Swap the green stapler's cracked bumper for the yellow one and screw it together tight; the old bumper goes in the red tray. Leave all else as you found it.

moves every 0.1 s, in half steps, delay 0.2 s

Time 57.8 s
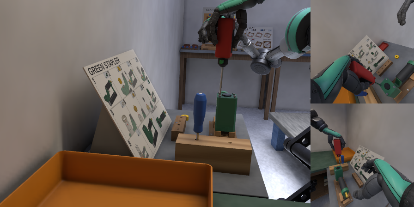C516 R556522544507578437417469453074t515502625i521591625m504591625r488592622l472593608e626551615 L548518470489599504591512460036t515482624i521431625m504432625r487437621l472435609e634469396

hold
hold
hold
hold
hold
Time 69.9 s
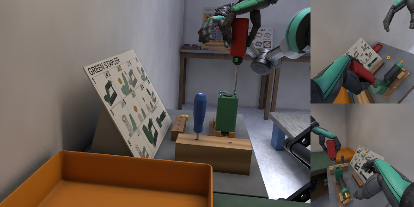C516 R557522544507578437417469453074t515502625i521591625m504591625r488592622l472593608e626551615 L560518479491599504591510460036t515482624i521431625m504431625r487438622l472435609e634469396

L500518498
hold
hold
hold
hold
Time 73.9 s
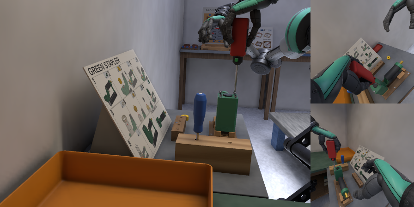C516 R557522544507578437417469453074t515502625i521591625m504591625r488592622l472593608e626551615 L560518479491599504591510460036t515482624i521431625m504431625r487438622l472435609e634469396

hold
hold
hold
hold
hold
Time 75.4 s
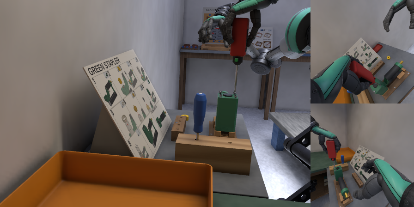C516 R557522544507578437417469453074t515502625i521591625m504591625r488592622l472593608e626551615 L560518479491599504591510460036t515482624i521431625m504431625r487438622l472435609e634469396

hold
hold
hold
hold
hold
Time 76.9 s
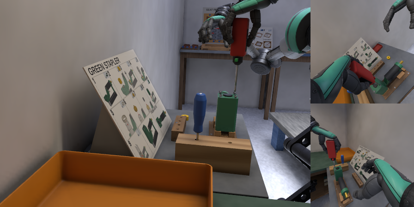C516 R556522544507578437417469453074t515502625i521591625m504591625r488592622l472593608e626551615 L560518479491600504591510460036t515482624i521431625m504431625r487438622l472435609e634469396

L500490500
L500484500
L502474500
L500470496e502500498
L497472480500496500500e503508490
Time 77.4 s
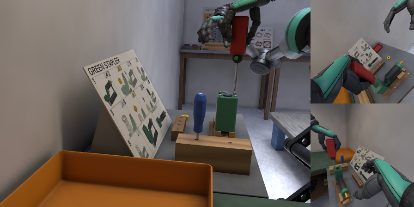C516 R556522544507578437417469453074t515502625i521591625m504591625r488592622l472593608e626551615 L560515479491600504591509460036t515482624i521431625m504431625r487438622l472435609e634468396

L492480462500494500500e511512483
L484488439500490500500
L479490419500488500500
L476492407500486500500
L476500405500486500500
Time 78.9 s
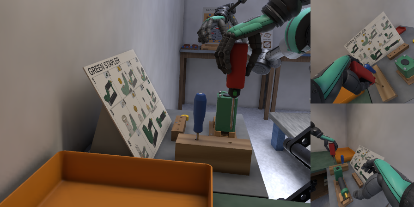C516 R556522543507578437417469453074t515502625i521591625m504591625r488592622l472593608e626551615 L549532436491600503597510479036t515482624i521431625m504431625r487438622l472435609e646489379

L502514500
L502502500
hold
hold
hold
hold
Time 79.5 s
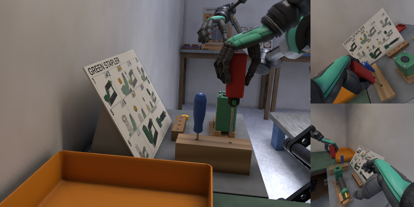C516 R556522544507578437417469453074t515502625i521591625m504591625r488592622l472593608e626551615 L549537436491600503597510479036t515482624i521431625m504431625r487438622l472435609e646491379

hold
L502504502
L502512504
L502516504
L500516502
L500514500
L502514500
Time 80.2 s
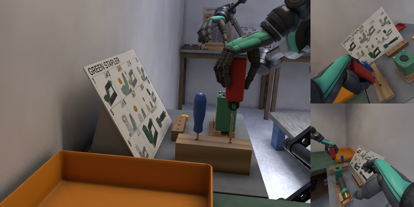C516 R556522544507578437417469453074t515502625i521591625m504591625r488592622l472593608e626551615 L549540437491600503597510479036t515482624i521431625m504431625r487438622l472435609e645491378

L502508500
hold
hold
L500514500
L500532500
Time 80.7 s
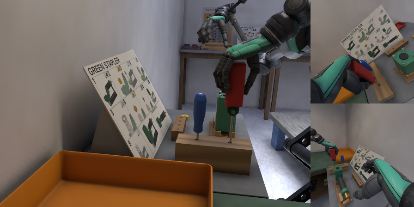C516 R556522544507578437417469453074t515502625i521591625m504591625r488592622l472593608e626551615 L549543437491600503597510479036t515482624i521431625m504431625r487438622l472435609e645492378

L500542500
L500542498500498500500
L500542498
L500534500
L500518500
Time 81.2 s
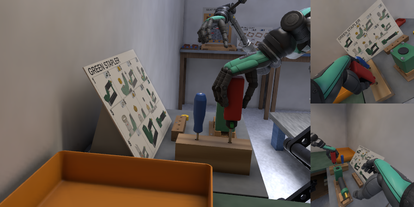C516 R556522544507578437417469453074t515502625i521591625m504591625r488592622l472593608e626551615 L549553436491600503598509480036t515482624i521431625m504431625r487438622l472435609e644493378

L500504500500500500500
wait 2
Rt500499500i500501500m500502500r500501500l500501500 L500504500t502466490i500517495m501512496
Lt500488498i500506499m500504499r500501500
Rm500501500 Lt500501500i500499500m500499500r500499500l500499500
Lt500501500i499498500r500498500l500498500
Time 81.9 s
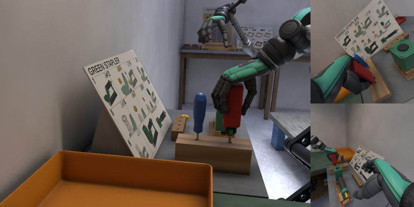C516 R556522544507578437417469453074t515502625i521591625m504591625r488592622l472594608e626551615 L549556436491600503598509480036t515482624i521431625m504431625r487438622l472435609e643494378

Lt500501500i500498500m500498500r500497500l500497500
Lt501501500i500498500m500498500r500497500l500497500
Lt501504499i500495500m500494500r500492500l500493500
Lt501507499i500489500m500488499r501488500l500484500
Lt500508499i500487500m500487499r501483500l500484500
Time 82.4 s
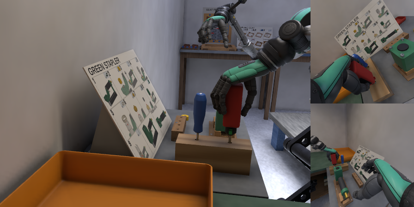C516 R556522544507577437417469453076t515501625i521592625m504592625r488593622l472593608e626551615 L549557436491600503598509480042t515485624i521429625m504428626r487435622l472432609e643494378

Lt500504500i500491500m500492499l501489500
Lm500497500r500491500l501495500
Lt500499501l500497500
R500500498 L500494500
R501504486504504500500 L502478500
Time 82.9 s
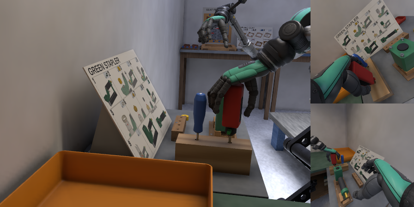C516 R556522544507578437417469453076t515501625i521592625m504592625r488593622l472593608e626551615 L549557436491600503598509480063t515492624i521415625m504415625r488417622l473415610e643494378

R500508470510510497500 L502458500e506498500
R501512450516516497500 L500442500
R502516436520522495500 L500434498
R500518432520524495500e465430516 L498436498500502500500
R500520432520524495500e437466486 L496442498500504498500
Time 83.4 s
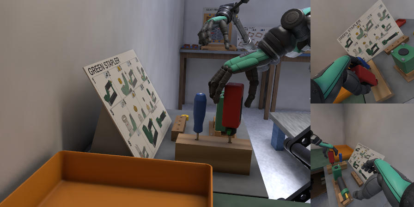C516 R556524537504582442414474457076t515501625i521592625m504592625r488593622l472593608e625546618 L549549436491600503598509480062t515492624i521415625m504415625r488415622l472413610e644493378

R497520426520524495500e409498454 L488450499500510498500
R497518422520524497500e393508429 L482458497498516498500
R497518420522524497500e392500417 L474468494496524496500
R499520420522526495500e398490406 L467480490494530496500
R499520420522526495500 L463486490494532496500
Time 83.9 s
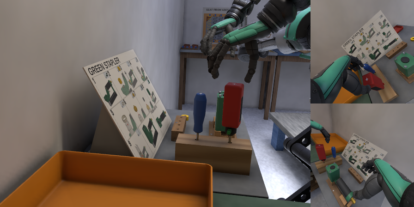C516 R555530518499591459405487473076t515501625i521592625m504592625r488593622l472593608e605538611 L547534436492600502596508473062t515491624i521415625m504415625r488415622l472413610e644489380

R499522420522524495500e421472395 L461492492494534496500
R499520418524522496500e431452398 L459496491494534498500
R499522418524522496500e443438399 L459498491494534498500
R499524416522524495500e453428399 L461500490494534496500
R499526416520522495500e467424398 L459500491494534498500
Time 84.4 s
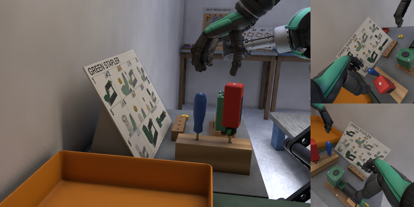C516 R555536497497598480400496494076t515501625i521592625m504592625r488593622l472593608e582531583 L537531433496600498584502445062t515491624i521415625m504415625r488415622l472413610e634487384

R497526420518520497500e482430401 L459500491494534498500
R497526428516516497500e492440410 L459498491494534496500
R499532454510510497500e499462446 L459498491492532497500
R501536482e501480484 L457498491494530498500
R500522498e500492504 L462494494496524498500
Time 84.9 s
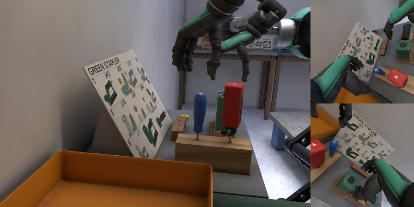C516 R554544475499600499401499514076t515501625i521592625m504592625r488593622l472593608e574512556 L526531430498600494562496421062t515491624i521415625m504415625r488415622l472413610e619489392

R500508504498500500500e500498504 L472496498496518498500
L486498497496510500500
hold
hold
hold
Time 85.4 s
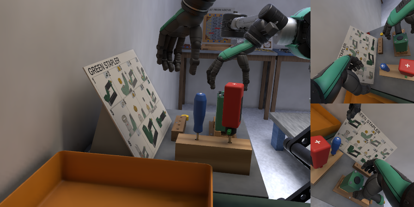C516 R554549473500600500401500516076t515501625i521592625m504592625r488593622l472593608e574509554 L517530429499599490544492411062t515491624i521415625m504415625r488415622l472413610e607491403

L500498500500500500500
hold
hold
hold
R502514494e500494498
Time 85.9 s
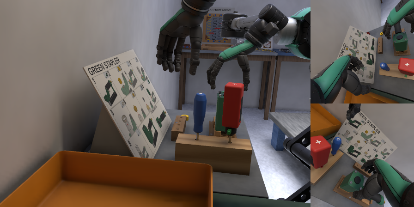C516 R554549473500600500401500516076t515501625i521592625m504592625r488593622l472593608e574509554 L517530428498599490544492411062t515491624i521415625m504415625r488415622l472413610e607491403

R499532492e501486492
R500542494
R500544498
R502544500
R500536500
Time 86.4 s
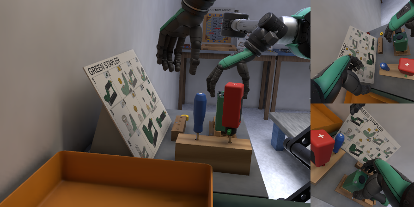C516 R554556472500600500401500516076t515501625i521592625m504592625r488593622l472593608e574508553 L517530428498599490544492411062t515491624i521415625m504415625r488415622l472413610e607491403

R500520500
hold
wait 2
Lt500502501i500497501m500499501r500501499
Lt500508501i501490501m501493501r500515495l501506501
Lt500515500i502485501m501486501r501536479l505532494
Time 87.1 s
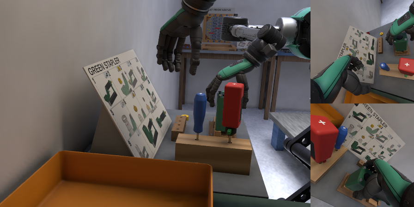C516 R554562472500600500401500516076t515501625i521592625m504592625r488593622l472593608e574512553 L517530428498599490544492411062t515492624i521415625m504415625r488415622l472413610e607491403

Lt500517498i502486499m502482500r502543456l507548473
Lt500513498i502489498m502485499r502529452l505540454
Lr501510469l502517460
Ll500501477
Lr500500498l500499491
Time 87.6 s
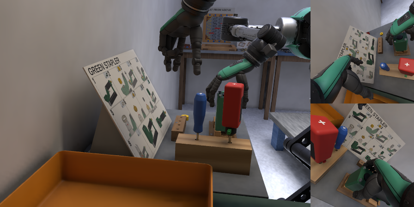C516 R554562472500600500401500516076t515501625i521592625m504592625r488593622l472593608e574512553 L517530428498599490544492411096t515511623i523398626m506396626r490461575l479463575e607491403

Rt500502500i500497500m500497500r500497500l500497501 Lr500500498l501499496
Rt500507500i500491500m500492500r500492500l500491501 Ll501500498
Rt500511500i500487500m500488500r500488500l500488501 Lr500500498l500500499
Rt500511500i500487500m500488500r500488500l500489500 Lr500500498l500500499
Rt500510500i500500501m500489500r500489500l500496500
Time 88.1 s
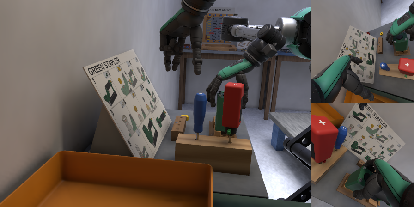C516 R554562472500600500401500516071t515503625i521589625m504589625r488590622l472589609e574512553 L517530428498599490544492411096t515512623i524394624m506394625r490460569l479461561e607491403

Rt500499500i500499500m500500499r500494500l500497500
Rt501516498i500491499m500497499r500498500l500499500
Rt502533493i499481497m500492498r500496499
Rt504545486i499476495m500488497r500494499
Rt503543487m500488497
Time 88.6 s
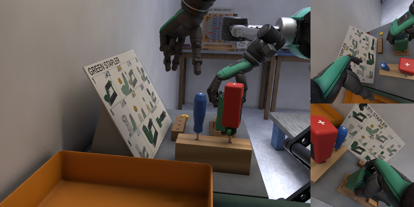C516 R553562472500600500401500516054t515512625i521580625m504581625r487580622l472578609e574512553 L517530428498599490544492411096t515512623i524394624m506394625r490460567l479461560e607491403

Rt503545486i500473494m501484497l500496500
Ri500472494r501493499
Rt502543486i500473494
Rt502538489i499477495m500486497r501494499
R502494500t501534491i499479496m500488497r500495499
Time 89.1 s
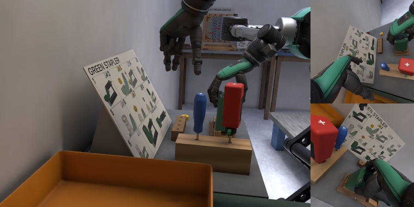C516 R554562472500600500401500516052t516514625i521580625m504580625r487580622l472575609e574512553 L517530428498599490544492411096t515512623i524394624m506394625r490460567l479461560e607491403

R502486500t501532493i499481497
R502480500500500500500t500530493m500489498
R502478502t500529494i500482497r501496499
R500476502
R500476500
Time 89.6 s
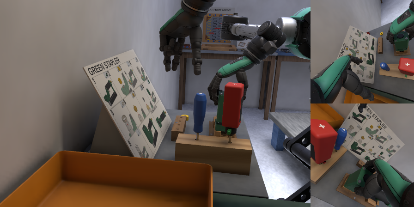C516 R554560472500600500401500515052t516513625i521580625m504580625r487580621l472574609e574511553 L517530428498599490544492411096t515512623i524394624m506394625r490460567l479461560e607491403

R500482500
Rt500532493i500481497r500496500
Rt500534492
Rt501535491i500480496m501488497
Rt501535491
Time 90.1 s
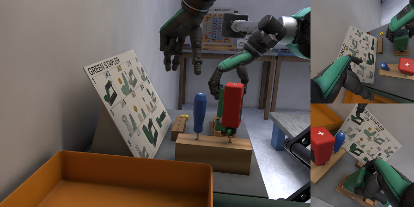C516 R554556472500600500401500516052t515513625i521580625m504580625r488580621l472574609e574509554 L517530428498599490544492411096t515512623i524394624m506394625r490460567l479461560e607491403

Rr500495499
hold
hold
R502478500e502478500 Lt500490501i500506501m500506500
R502458500e504458500 Lt500485501i500511501m500511500
R500446500e506456500 Lt500485501i500512501m500512500
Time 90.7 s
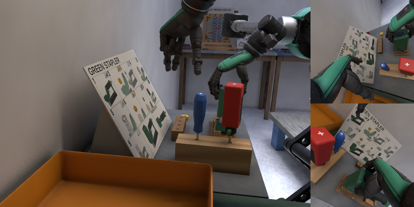C516 R554556472500600500401500516052t515513625i522579625m504580625r488580621l472574609e574509554 L517530428498599490544492411096t515512623i524395624m506394625r490460567l479461560e607491403

R498446504t501534492i499481497m500489498e508456499 Lt500488500i500511500m500512500
R495450510502502500500e510452505 Lt500487500i500511500m500512500
R491458519e507468516 Lt500486500i500510500m500512500
R480464535500506500500e504484530 L500498502t500493500i500511500m500512500
R471474554500510500500e503494546 Lt500496500i500509500m500506500
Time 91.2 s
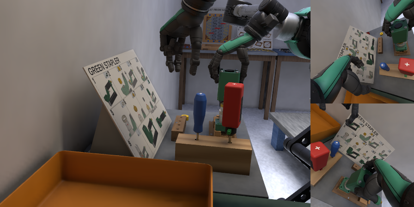C516 R553542473500600500401500516052t515513625i521579625m504580626r487580621l472574609e576497554 L517530428498599490544492411062t515490624i524413626m506412625r490460567l479461560e607491403

R464478570500512500500e508490558 Lt500498500i500504500m500505500
R469488584500514500500e511496571 Li500501500r500499499
R478492594500514500500e513506579 Lt501486498i499506499m500508499r500500497l500500498
R486500597502514500500e517508579 Lt500499500i500502500m500501500r500500499l501500500
R488498597502516500500t501533492 Lt500489498i500507499m500506499r500500498l500500499
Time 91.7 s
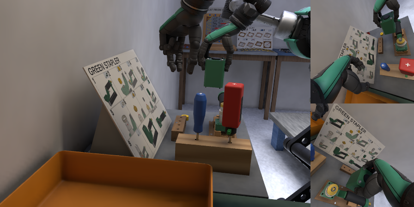C516 R545537491500600500404500526052t515513625i521579626m504580626r487580621l472574609e578494568 L517530428498599490544492411046t515483624i524422626m506422625r490460566l479461560e607491404

R490496597500516500500 Lt499506500i501498500m500498500r500500501l500500501
R494500597500514500500 Lt499505500l500500501
R498506592502514500500
R501522582502512498500
R505542570502510498500
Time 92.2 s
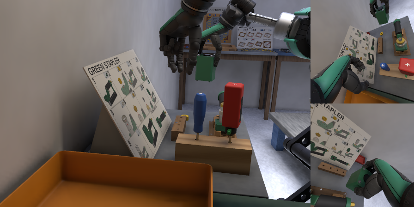C516 R542538515499600499408500538052t515513625i521579626m504580626r487580621l472574609e585497589 L517530428498599490544492411039t515479624i524426625m506425625r490460566l478461559e607491404

R510564555500508500500
R515576545
R517582543500504500500
R519584541500506500500
R516580537
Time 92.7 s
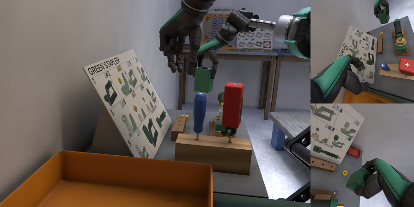C516 R544554535500600500411500546052t515513625i521579626m504580626r487580621l472574609e593505604 L517530428498599490544492411043t515482624i524424625m506424625r490460566l479461560e607491404

R514574531500502500500
R509564519500502500500
R505552508
R502536502
R500522500
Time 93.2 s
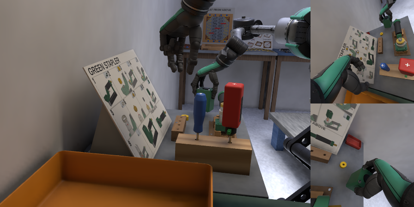C516 R548575543500600500413500549052t515513625i521579626m504580626r487580621l472574609e599513610 L517530429498599490544492411043t515482624i524424625m506424625r490460566l479461560e607491404

R500514500
R502510500e496500494
R502506500e496496494
hold
hold
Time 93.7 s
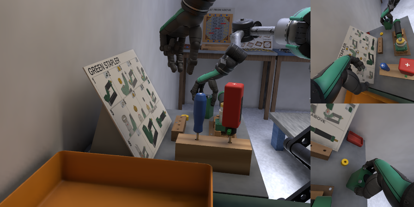C516 R547581543500600500413500549052t515513625i521579626m504580626r487580621l472574609e598516610 L517530428498599490544492411043t515482624i524424625m506424625r490460566l479461560e607491404

hold
Rt500517498i500491499m500494499r500498500
Rt499500500i500499500m500499500r500499500
Rt500499500i500501500m500501500r500501500l500501500
Rt500499500i500502500m500502500r500502500l500502500
R502502500t500499500i500502500m500503500r500503500l500503500
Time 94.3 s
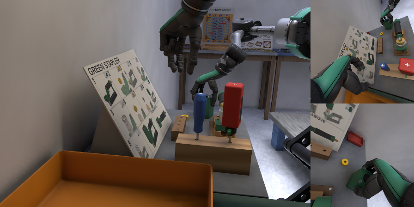C516 R547581543500600500413500549055t515511625i521580626m504580626r487580622l472574609e598515610 L517530428498599490544492411043t515482624i524424625m506424625r490460566l479461560e607491404

Rt500498500i500503500m500503500r500503500l500504500
R500500500t500492500i500508500m500508500r500508500l500512500
Rt500490500i500511500m500511500r500512500l500516498
Rt500493500i500508500m500508500r500508500
hold
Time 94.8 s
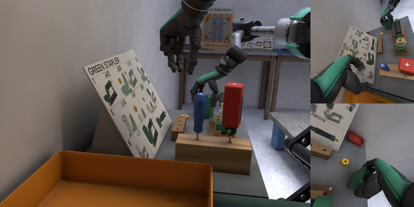C516 R548581543500600500413500549066t515506625i521587626m504587626r487587622l472584610e598515610 L517530428498599490544492411043t515482624i524424625m506424625r490460566l479461560e607491404

R500486500
R500466500l500501500
R500448500
R500436498
R501432490500498500500
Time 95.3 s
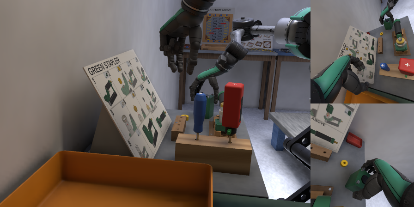C516 R548576543500600500413500549077t515501625i521592626m504593626r487593622l472594607e598514610 L517530428498599490544492411043t515482624i524424625m506424625r490460566l479461560e607491404

R503430480502494500500
R504428466502490500500
R505426450500486498500
R506432437500482498500
R505444430500480500500e467464456
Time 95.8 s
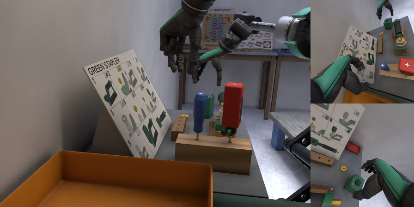C516 R548557537500600500410499544077t515501625i521592626m504593626r487593622l472594607e597508608 L517530428498599490544492411043t515482624i524424625m506424625r490460566l479461560e607491404

R507460421500480500500
R508476413500478500500
R510490405500476500500
R510498403500474500500
R510500403498474500500
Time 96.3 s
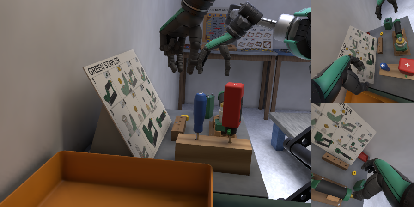C516 R550546515500600501403500525077t515501625i521592626m504593626r487593622l472594607e587501595 L517530428498599490544492411043t515482624i524424625m506424625r490460566l479461560e607491404

R510500403498476500500
R510502403498476500500
R510504403498478500500
R510508407498480500500
R509512415498482500500
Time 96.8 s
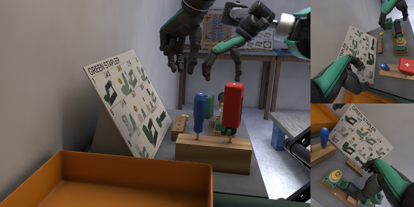C516 R553546488500600500400500502077t515501625i521592626m504593626r487593622l472594607e578499576 L517530428498599490544492411043t515482624i524424625m506424625r490460566l479461560e607491404

R506522437498488500500
R502532470500494502500
R501528492
R500514502498500500500
hold
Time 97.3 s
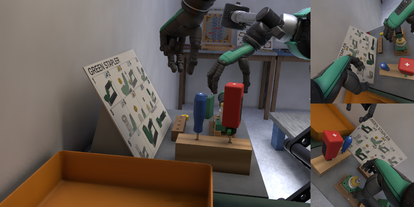C516 R554552472500600501400500491077t515501625i521592626m504593626r487593622l472594607e575501560 L517530428498599490544492411043t515482624i524424625m506424625r490460566l479461560e607491404

hold
hold
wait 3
R502518500t500504500i500496500m500495500r500495500l500495502
R502536500
R502546500r500495500
